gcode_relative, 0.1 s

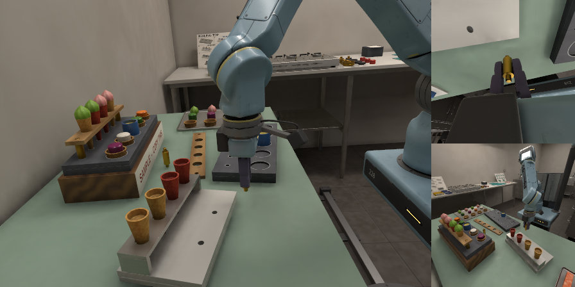R 514 165 927, -1 0 -100, -17 -99 0, 15. Base. Camera 531 637 1186, 6 -93 -37, -100 -3 -8

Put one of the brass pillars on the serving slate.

G91 G1 X5.1 Y-22.1 Z2.1 A0.0 B0.0 C0.0 S11.2
